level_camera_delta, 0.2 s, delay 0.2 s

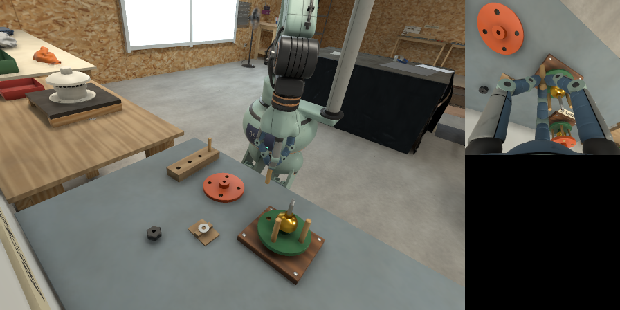R 129 338 499, 0 100 1, 79 1 -61, 6, tips 0 -11 145, 10 6 145, -9 5 145. Base. Camera 1312, 5 55 84, 100 -9 0

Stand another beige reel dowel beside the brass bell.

R561515438499477499512t500521487i473483478m527484478 B500500500
